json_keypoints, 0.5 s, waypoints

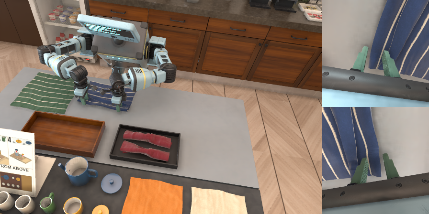R 578 -112 23, -1 0 -100, 100 1 -1, 34. L 590 101 23, -3 1 -100, -100 -1 3, 33. Base. Camera 1462 383 1010, -68 -3 -73, -13 99 9
{"right": {"points": [579.1, -112.3, 143.1, 550.6, -112.3, 23.4, 604.7, -112.0, 22.8]}, "left": {"points": [593.2, 100.0, 142.5, 563.0, 100.6, 23.4, 616.2, 100.9, 21.8]}, "base": [0.0, 0.0, 0.000]}

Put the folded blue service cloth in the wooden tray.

{"right": {"points": [579.1, -112.3, 136.6, 550.7, -112.3, 16.9, 604.8, -112.0, 16.3]}, "left": {"points": [594.4, 100.6, 136.4, 564.9, 100.8, 17.0, 618.2, 101.2, 15.8]}}
